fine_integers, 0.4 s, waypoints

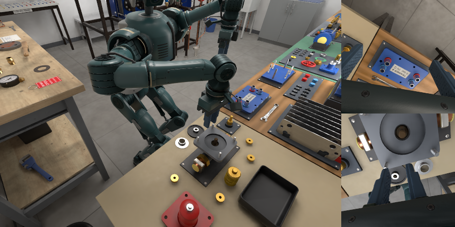R 449 -320 921, 1 1 -100, -41 -91 -2, 26. L 395 10 1022, 0 0 -100, 0 100 0, 110. Base. Camera 507 -779 1354, -31 67 -67, 90 43 1
44873,-32008,92066,-30578,6513,-47,2608,39510,968,102170,-31,31411,-11,11000,0,0,0

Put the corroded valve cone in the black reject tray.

48562,-35716,91033,-30824,5404,-100,2608,39527,970,102190,-33,31414,-13,11000,0,0,0
